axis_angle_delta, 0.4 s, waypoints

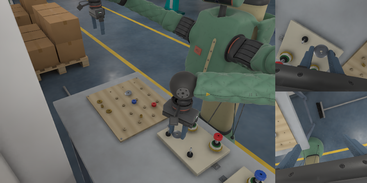R 644 -367 1091, 0 0 -100, 0 -100 0, 110. L 672 388 930, 1 0 -100, 36 -93 1, 36. Camera 1048 765 1497, -40 -70 -59, -86 52 -3

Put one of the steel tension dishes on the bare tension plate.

right position: 0.0 0.1 0.0; rotation: -0.97 0.21 -0.15 0.1
left position: -2.4 5.4 0.3; rotation: 0.07 0.10 -0.99 6.0; gripper: 3.2
